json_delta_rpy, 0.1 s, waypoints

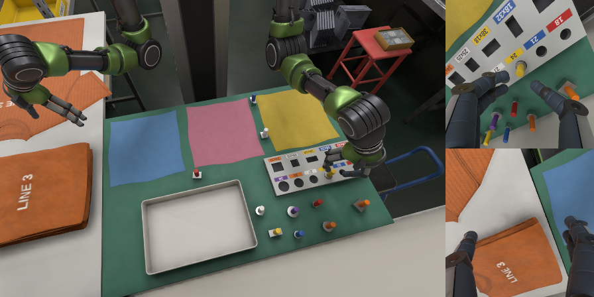R 257 -497 149, 0 0 -100, 34 94 0, 126, tips 0 -75 146, 12 74 147, -12 74 147. L 596 294 93, -4 -4 -100, 68 73 -6, 32, tips 0 25 145, 12 -24 146, -12 -25 147. Base. Camera 758 -100 707, -45 11 -89, 23 97 0

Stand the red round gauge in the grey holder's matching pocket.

{"right": {"position": {"x": 0.1, "y": -0.9, "z": -0.1}, "rotation": {"roll": 0.0, "pitch": 0.0, "yaw": -0.1}}, "left": {"position": {"x": 44.3, "y": -44.7, "z": 14.5}, "rotation": {"roll": 0.4, "pitch": -0.5, "yaw": 0.0}, "index": {"index_x": 0.0, "index_y": -0.4, "index_z": 0.0}, "middle": {"middle_x": 0.0, "middle_y": -0.2, "middle_z": -0.3}}, "base": {"forward": -0.4, "left": 0.1, "turn_left": 0.0}}
